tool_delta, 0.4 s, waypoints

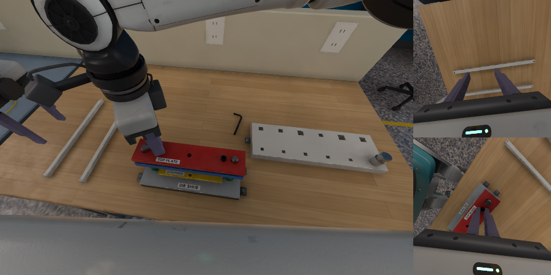R -113 314 186, 0 100 0, -38 0 93, 12. L -449 361 276, 0 100 0, 14 0 99, 73. Camera 449, 0 83 56, 100 0 0

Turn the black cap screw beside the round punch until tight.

R503494500500500603497 L500500500
